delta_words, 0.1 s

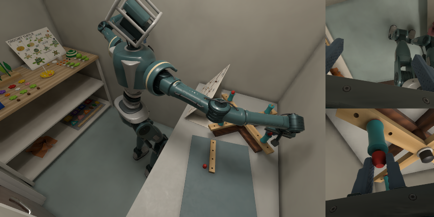R 563 683 497, 19 88 44, -90 -3 44, 21. L -177 514 1283, 0 100 1, 60 1 -80, 110. Base. Camera 865, 0 71 70, 100 0 0

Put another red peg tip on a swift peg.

R right 1 down 5 tipaway 0 close 9 L right 0 B500500500
